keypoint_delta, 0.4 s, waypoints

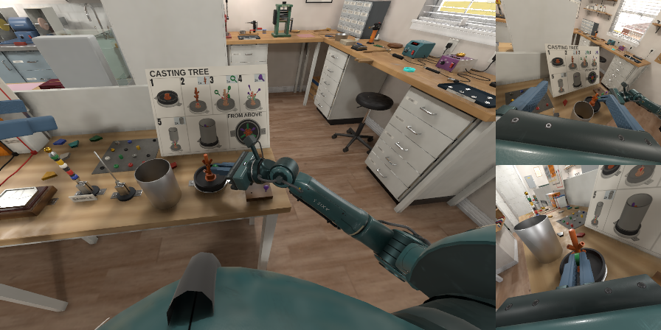R -94 389 386, -88 30 37, 38 0 92, 7. L -360 149 273, 49 29 82, 86 -2 -51, 110. Base. Camera 462, 0 70 72, 100 0 0

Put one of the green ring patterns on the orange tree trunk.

R499501500496500491504500509 L500500500 B500500500
